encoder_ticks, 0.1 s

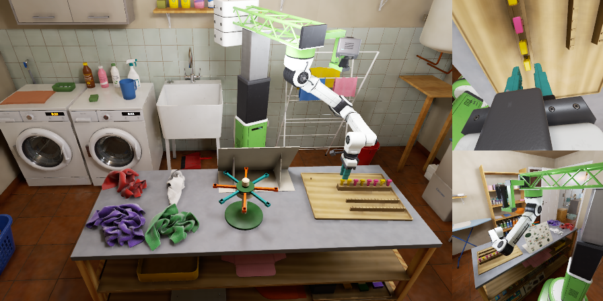R joints -84 57 102 106 -55 -89 -89, 679 124 104, 0 0 -100, 89 -46 0, 26. Torso joints 586. Base. Camera 1481 -978 1074, -74 37 -56, 44 90 0
1096,2695,3214,3253,1423,1039,1038,26,586,0,0,2048

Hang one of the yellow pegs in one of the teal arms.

1095,2692,3217,3247,1427,1045,1042,26,586,0,0,2048
